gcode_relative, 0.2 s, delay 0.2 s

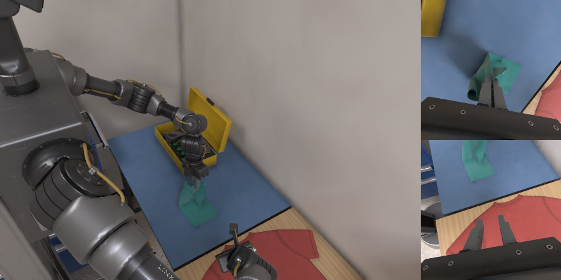R 435 -277 156, 24 57 -79, 97 -17 17, 30. L 502 63 110, 2 -10 -99, 20 -97 10, 2. Base. Camera 88 -672 1072, 41 64 -65, 85 -52 3

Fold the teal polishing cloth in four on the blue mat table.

T2 G91 G1 X-1.0 Y-14.4 Z-8.2 A1.8 B0.5 C-1.0 S0.0
